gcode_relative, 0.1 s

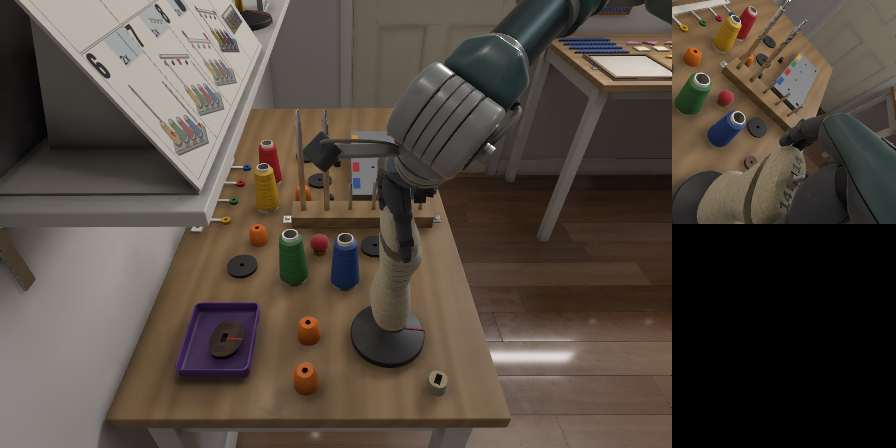R 470 -295 239, -7 -3 -100, 25 -97 1, 86, tips 15 -3 125, 24 96 126, 6 99 126, -10 42 57, -22 41 52. Base. Camera 475 139 591, 13 -76 -63, -99 -16 -1

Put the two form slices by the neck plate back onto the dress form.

G91 G1 X-0.4 Y0.0 Z-2.5 A0.0 B0.0 C0.0 S71.2
